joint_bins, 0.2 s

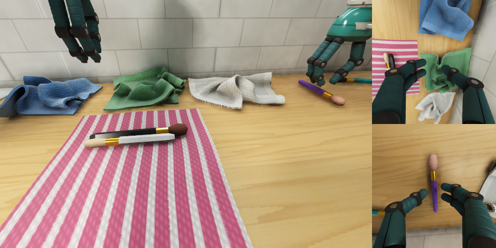R joints 73 73 -68 72 93 -83 -68, 516 -447 924, 0 0 -100, 13 99 0, 26, tips 0 -21 144, 12 22 146, -12 22 146. L joints 102 43 -86 78 -83 79 53, 557 98 1004, 14 0 -99, 99 -6 14, 30, tips 0 24 146, 12 -23 147, -12 -23 147. Torso joints 486. Base. Head -11 35. Camera 195 -17 1060, 80 -16 -57, -19 -98 0

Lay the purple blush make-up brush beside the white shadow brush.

124 126 128 127 127 132 128 61 128 127 128 128 128 128 128 128 128 128 128 128 128 128 128 128 62 128 128 128 128 128 128 128 128 128 128 128 128 128 128 128
